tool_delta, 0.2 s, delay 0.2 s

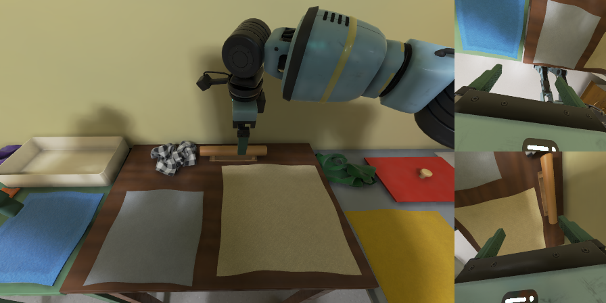R 35 300 377, 1 98 18, 0 -18 98, 110. L -382 258 139, 10 99 3, 99 -10 -4, 110. Base. Head 0 45. Camera 1336, 0 70 71, 100 0 0

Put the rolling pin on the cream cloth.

R500500500 L506513534485504512500 B500500500
